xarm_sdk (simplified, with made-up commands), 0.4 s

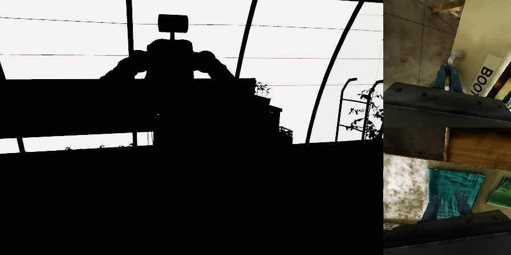R 760 -139 939, 2 -5 -100, -34 94 -5, 41. L 481 48 698, 58 0 -82, 82 1 58, 10. Base. Camera 2050 -315 1282, -95 22 -23, 22 97 1
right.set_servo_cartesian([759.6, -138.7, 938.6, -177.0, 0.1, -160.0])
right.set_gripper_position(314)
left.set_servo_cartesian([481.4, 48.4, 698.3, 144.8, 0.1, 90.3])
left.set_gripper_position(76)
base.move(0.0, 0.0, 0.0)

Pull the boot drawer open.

right.set_servo_cartesian([759.1, -138.8, 939.2, -177.0, 0.1, -160.0])
left.set_servo_cartesian([456.2, 47.5, 698.2, 145.2, 0.1, 89.9])
left.set_gripper_position(52)
